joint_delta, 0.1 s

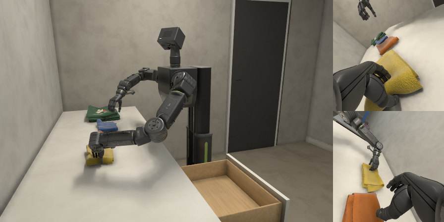R joints 98 84 -112 137 71 -31 12, 405 -194 1008, 14 15 -98, 66 72 21, 53, tips 13 7 105, 18 72 105, 3 73 105, -10 73 102, -24 75 92. L joints 42 32 -50 68 96 -68 -78, 526 129 819, 1 -17 -99, 0 99 -17, 43, tips 13 -12 104, 18 -68 105, 4 -68 105, -10 -65 102, -23 -65 92. Torso joints 760. Base. Camera 511 1342 1372, -28 -93 -24, -96 29 -2

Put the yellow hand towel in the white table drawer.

R500499500499501500500501t500500500i500500500m500500500r500500500l500500500 L500496497499494502505491t500497500i500505500m500505500r500505500l500504500
